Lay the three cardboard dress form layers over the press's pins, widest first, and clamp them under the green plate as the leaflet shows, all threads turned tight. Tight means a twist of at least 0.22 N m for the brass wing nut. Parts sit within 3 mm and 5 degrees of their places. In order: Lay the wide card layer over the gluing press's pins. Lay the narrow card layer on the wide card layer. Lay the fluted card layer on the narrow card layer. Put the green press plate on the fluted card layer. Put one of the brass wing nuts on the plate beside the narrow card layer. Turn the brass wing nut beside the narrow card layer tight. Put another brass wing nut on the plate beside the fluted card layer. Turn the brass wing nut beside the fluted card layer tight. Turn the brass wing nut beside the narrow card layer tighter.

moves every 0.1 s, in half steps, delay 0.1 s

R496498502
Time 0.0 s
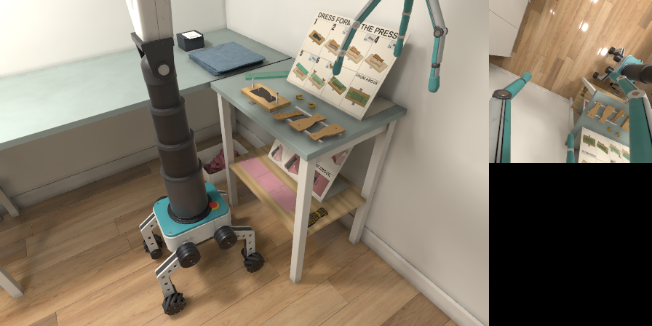C540 R568562390500600500452500587175t500404700i583548700m417548700e489500344

R491516524t500506500i495497500m505497500
R483546560500502500500t500512500i490494500m510494500
R472576595500504500500t500512500i490494500m510494500
R467592617t500511500i491495500m509495500
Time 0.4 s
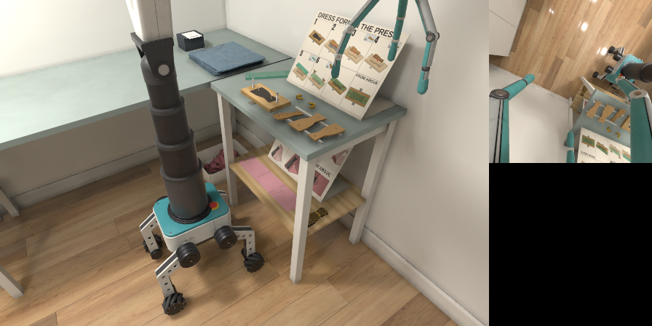C540 R565571400500600500453500588155t500416700i573542700m427542700e491501344

R464600627500504500500t500511500i490495500m510495500
R463604630500504500500t500511500i490495500m510495500
R461606631502506499500t500511500i491495500m509495500
R462606632t500511500i491494500m509494500
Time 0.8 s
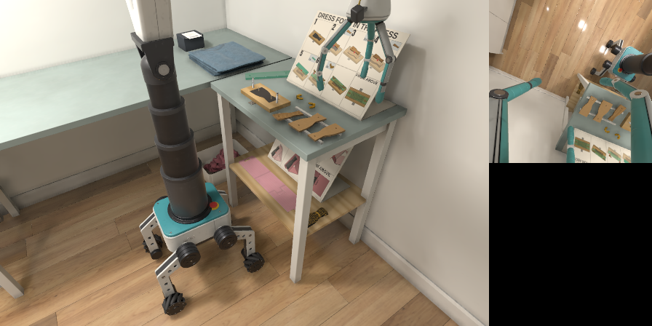C540 R560589421500600499455501589128t500431700i561536700m439536700e502505349

R461604631502504499500t500511500i491494500m509494500
R461604631502504499500t500511500i490494500m510494500
R461604631502506499500t500511500i490495500m510495500
R461606631t500511500i490494500m510494500e581588576
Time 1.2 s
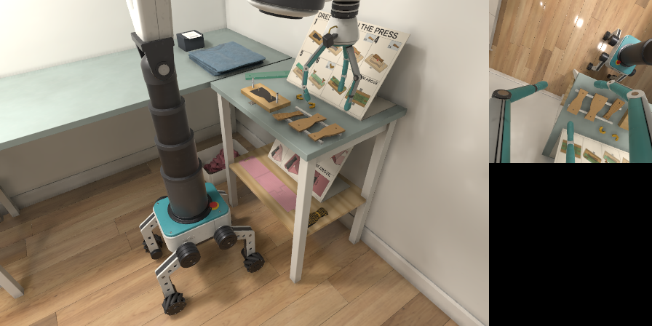C540 R554607443500600500458500591099t500445700i549528700m451528700e518518358

R461606631502504499500t500501500i499499500m501499500e577592584
R463604630502504499500t500506499i493496499m507496499e570596594
R462602628501504497500t500503500i498499500m502499500e560596596
R464596621499504498500i496498500m504498500
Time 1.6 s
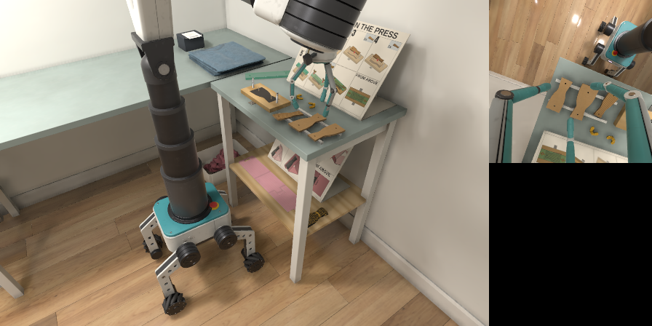C540 R548625465500600499460500592086t500451699i543525699m457525699e531534374

R471574594501504497500t500505500i494497500m506497500
R480542555t500501500i499499500m501499500
R490516522502502499500t500499500
Ri502501500m498501500
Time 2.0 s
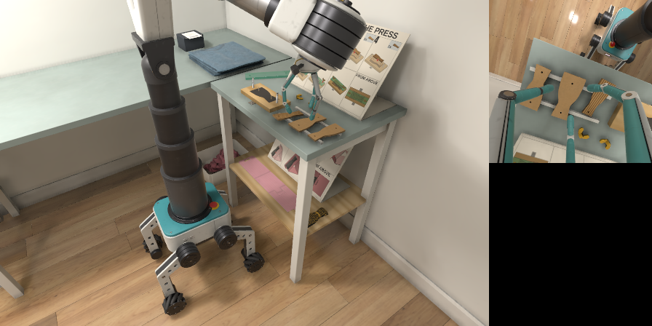C540 R545632474500600499461501592082t500453700i541523699m459523699e535544385

Rt500499500
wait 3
R496496502
R496494502
hold
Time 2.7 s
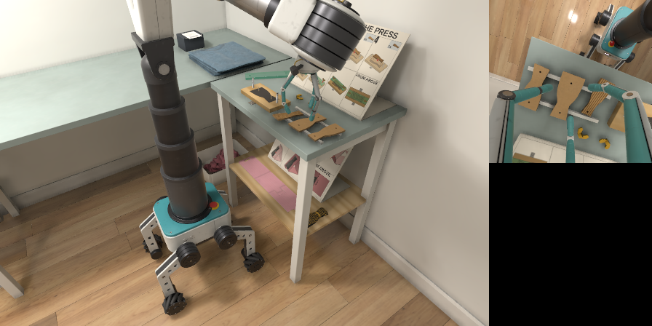C540 R545633474500600500461500592083t500452700i542524699m458524699e535544385

hold
hold
R496524500
R496548500
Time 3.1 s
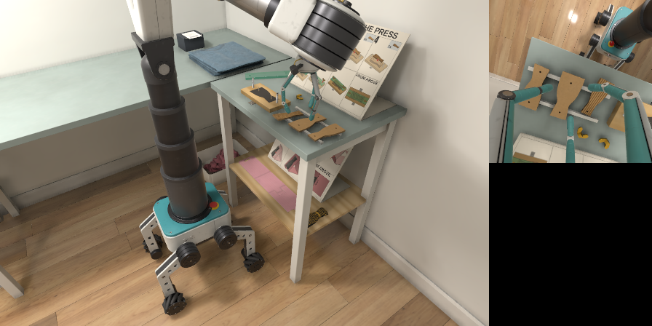C540 R545633474500600500461500592083t500452700i542524699m458524699e535544385

R496556500
R496546502
R498530501
R496520500
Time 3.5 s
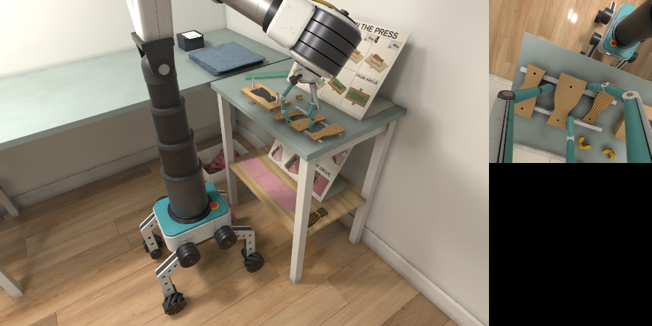C540 R545642474500600500461500592083t500452700i542524699m458524699e534548386

hold
Rt500503500i498499500m502499500
Rt500508500i493496500m507496500
Rt500501500i498499500m502499500
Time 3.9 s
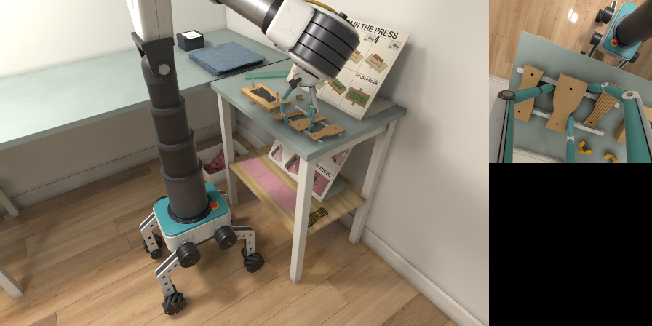C540 R545643474500600500461500592078t500455700i540523699m460523699e534548386

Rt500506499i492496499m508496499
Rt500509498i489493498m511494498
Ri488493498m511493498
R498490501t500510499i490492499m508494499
